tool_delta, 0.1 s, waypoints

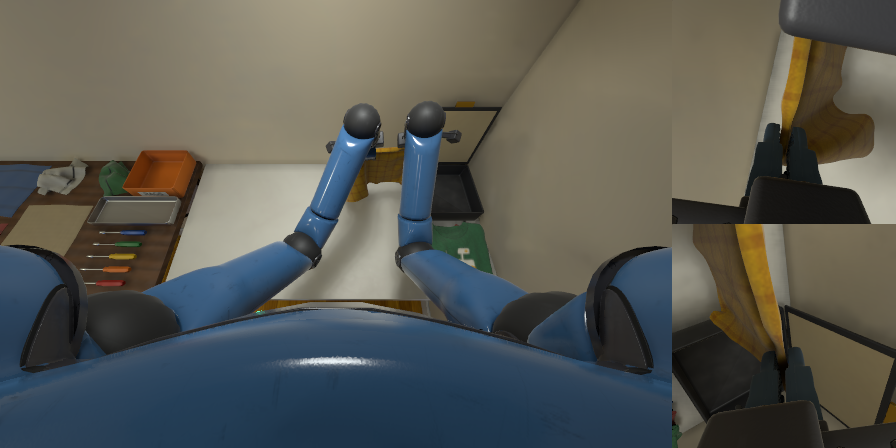R 230 509 524, 19 84 51, -7 -51 86, 9. L 98 510 514, 19 84 50, 6 50 -86, 9. Base. Head 0 63. Camera 796, 0 89 45, 100 0 0

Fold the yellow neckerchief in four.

R468500508500500507496 L531493511500499506496 B501500499 E501500
